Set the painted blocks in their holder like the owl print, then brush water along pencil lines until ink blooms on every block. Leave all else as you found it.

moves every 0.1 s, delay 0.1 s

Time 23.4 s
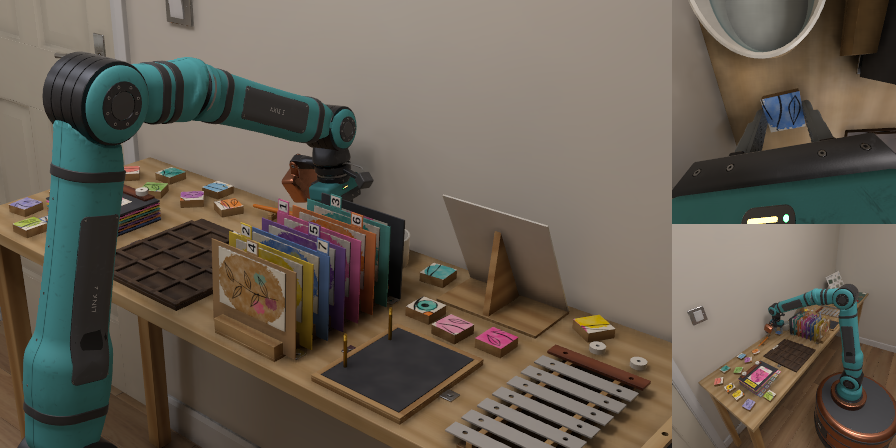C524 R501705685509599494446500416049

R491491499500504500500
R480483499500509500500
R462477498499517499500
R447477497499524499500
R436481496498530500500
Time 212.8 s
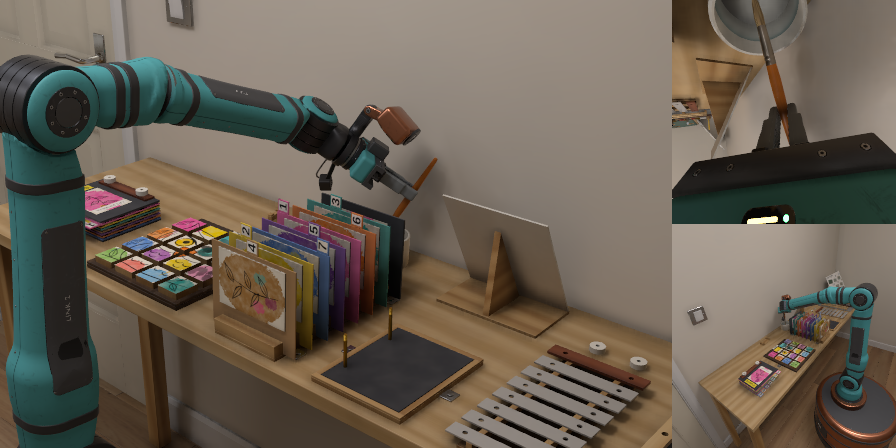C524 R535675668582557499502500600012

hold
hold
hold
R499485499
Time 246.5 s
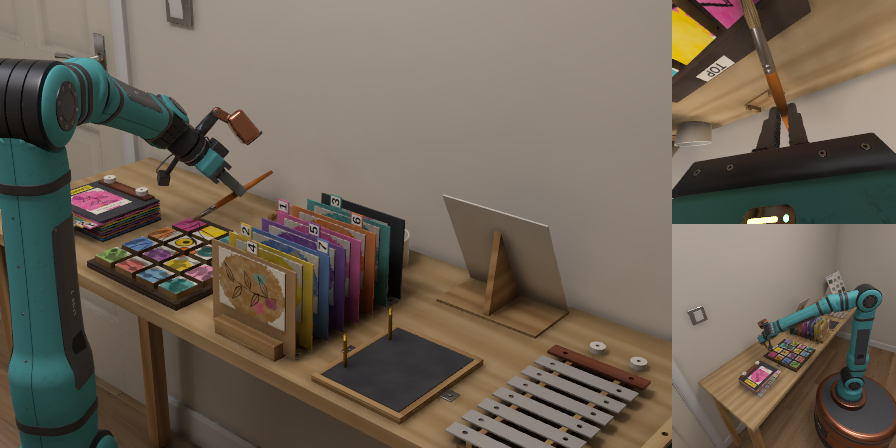C524 R451691717559574532452500588012

R485498488
R483499486
R491501491
R502500497
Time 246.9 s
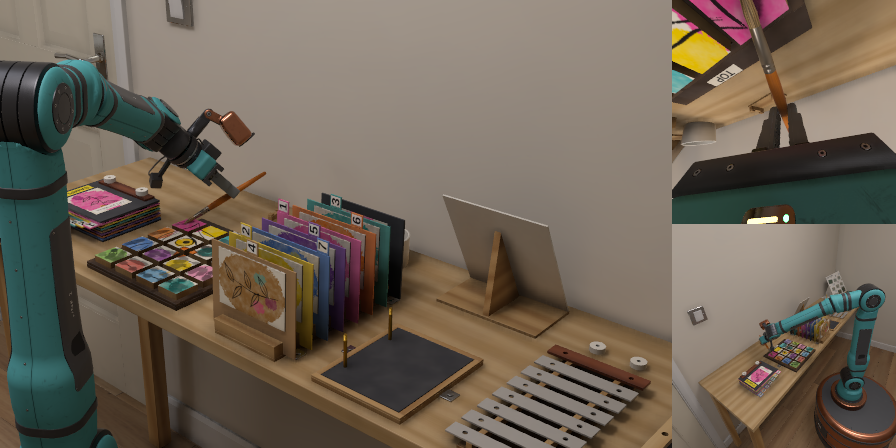C524 R447690714560573533452500588012

R509500503
R513499504
R514497495
R516496483
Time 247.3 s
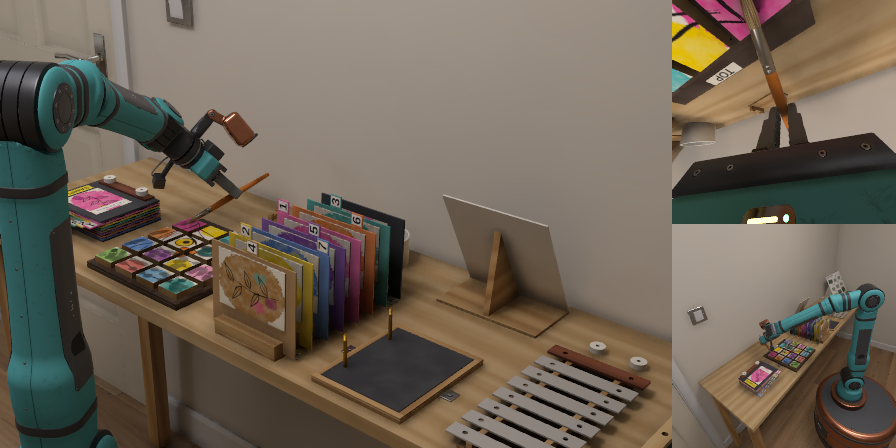C524 R449691715559573533452500588012

R516497472
R516499469
R513501472
R510501479500501499500
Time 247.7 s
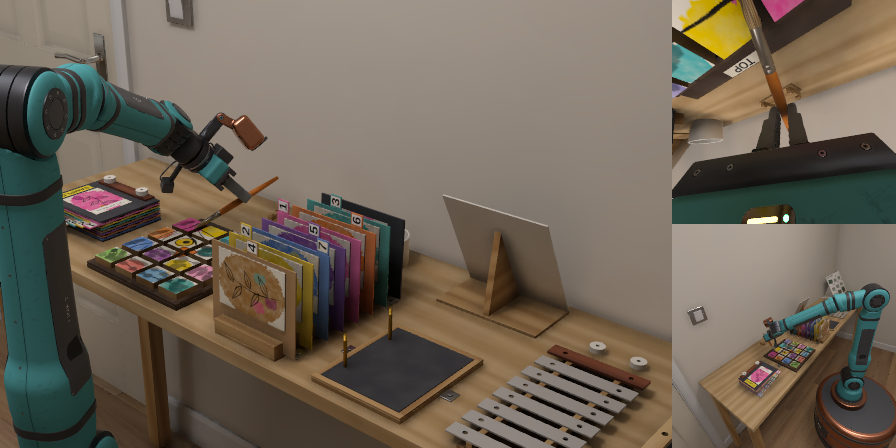C524 R454690707559573533452500588012

R507500483
R505500486
R505499487
R506499488
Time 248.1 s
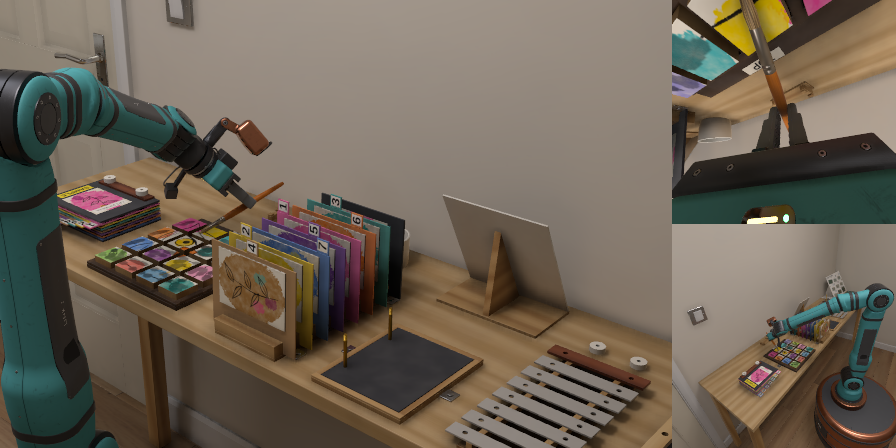C524 R457691701560573533452500588012

R507499489
R507499489
R498498486
R487497482
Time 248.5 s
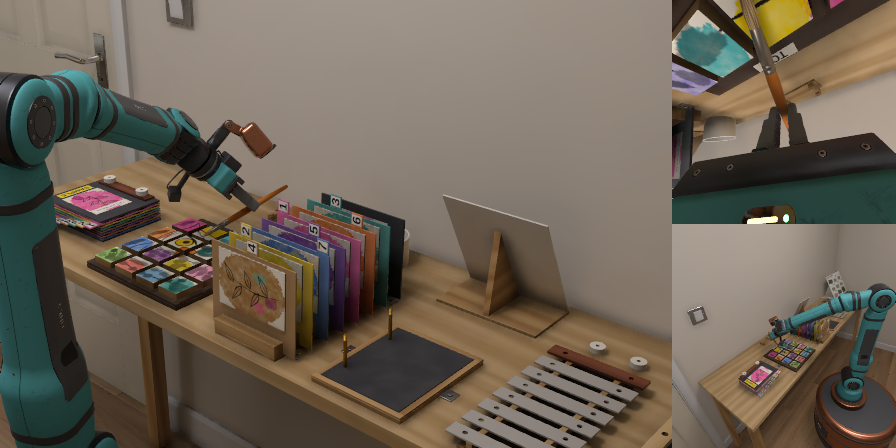C524 R459691698560573532452500588012

R477497478
R475499478
R483501489
R492501501500499500500
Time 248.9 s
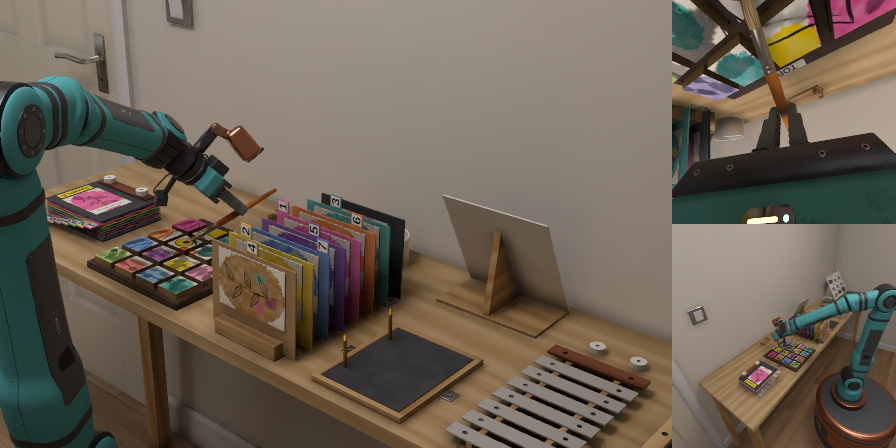C524 R453690692561573533452500588012

R499501510
R501500513
R496497508501500499500
R491496501
